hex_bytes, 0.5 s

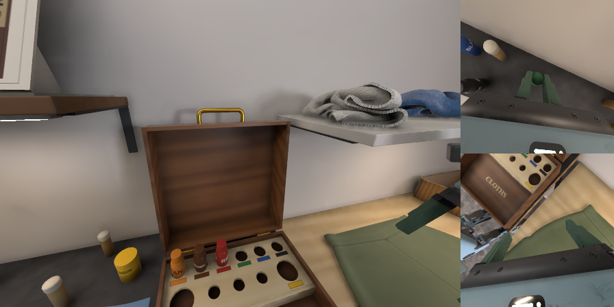R 301 220 160, -43 89 15, 34 1 94, 110. L -541 325 219, -22 86 46, 89 -1 45, 21. Base. Head -9 20. Camera 398, 0 34 94, 100 0 0

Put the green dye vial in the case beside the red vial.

8008008008008008000006DD82660B7FA7D181FDA3800800800800800
